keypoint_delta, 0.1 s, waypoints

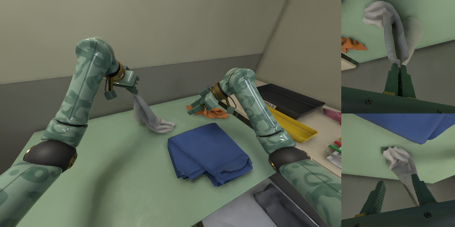R 99 303 424, -63 74 25, -37 0 -93, 51. L -161 233 457, 18 81 56, -95 0 31, 3. Base. Head -8 38. Camera 1294, 0 62 79, 100 0 0

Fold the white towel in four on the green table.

R501503474488488501491488509 L480455486523496501528496490 B500500500 E500502
